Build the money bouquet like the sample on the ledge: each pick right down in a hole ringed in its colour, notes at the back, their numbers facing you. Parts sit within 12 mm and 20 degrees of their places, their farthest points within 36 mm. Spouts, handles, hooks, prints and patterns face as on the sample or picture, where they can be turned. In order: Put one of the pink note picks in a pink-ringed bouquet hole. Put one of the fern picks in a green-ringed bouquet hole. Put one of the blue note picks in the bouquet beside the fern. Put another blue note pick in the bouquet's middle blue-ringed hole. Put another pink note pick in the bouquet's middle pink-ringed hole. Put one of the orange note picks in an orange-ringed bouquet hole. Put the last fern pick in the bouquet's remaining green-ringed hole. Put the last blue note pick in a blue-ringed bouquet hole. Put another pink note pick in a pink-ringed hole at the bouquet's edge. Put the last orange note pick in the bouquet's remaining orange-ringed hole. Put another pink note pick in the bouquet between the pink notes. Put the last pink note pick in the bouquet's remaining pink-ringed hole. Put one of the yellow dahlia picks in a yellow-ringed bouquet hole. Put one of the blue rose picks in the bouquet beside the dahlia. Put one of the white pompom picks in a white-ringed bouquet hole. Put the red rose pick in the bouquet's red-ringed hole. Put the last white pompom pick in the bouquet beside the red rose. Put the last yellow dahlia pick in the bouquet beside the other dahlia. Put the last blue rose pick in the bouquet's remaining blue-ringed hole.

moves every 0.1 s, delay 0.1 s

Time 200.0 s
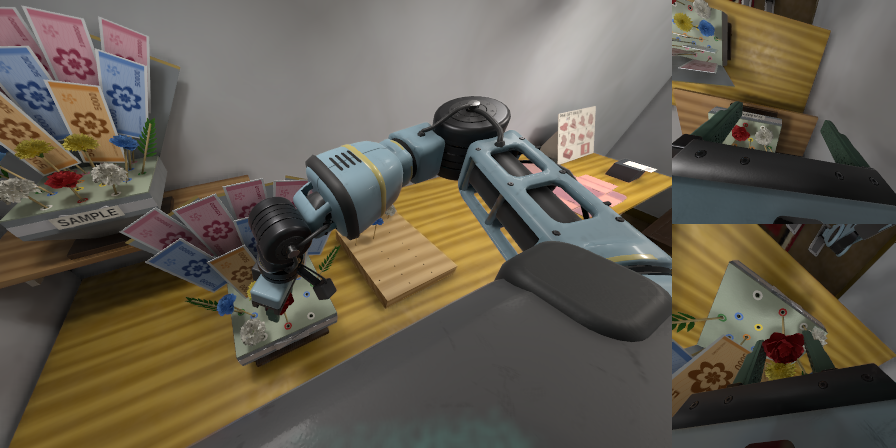C541 R470606306483598505473500404051e547533334 L365522297500600500410500457110e380503231 E474541

hold
R499504500
R499508500
R500510500
R500510500
R500510500
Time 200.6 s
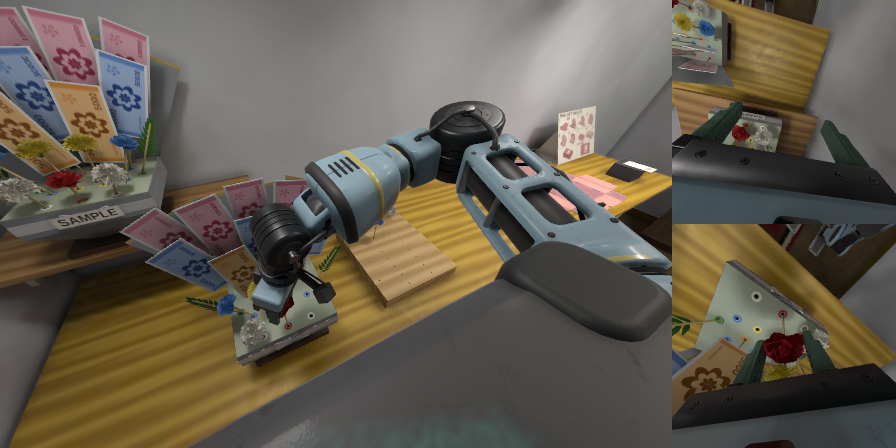C541 R469609307483598505473500404051e546535334 L365522297500600500410500457110e380503231 E474541

R500510500
R500511500
R500513500
R501515500500500501500
R501516500
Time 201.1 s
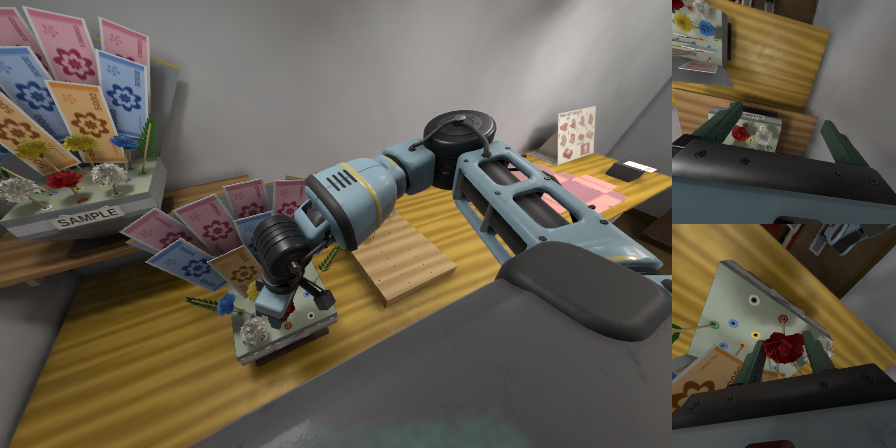C541 R469615307482598505473500404051e546539335 L365522297500600500410500457110e380503231 E474541

R501516500501500501500
R501516500
R501511500
hold
hold
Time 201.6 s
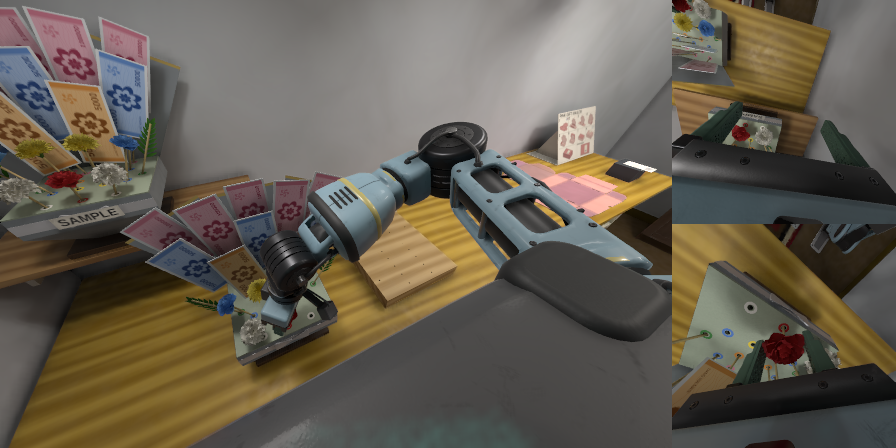C541 R469620307481598506473501404051e545542335 L365522297500600500410500457110e380503231 E474541

R500503500500500500510
R500500500500500500505
R502491500
R503480499
R505478499
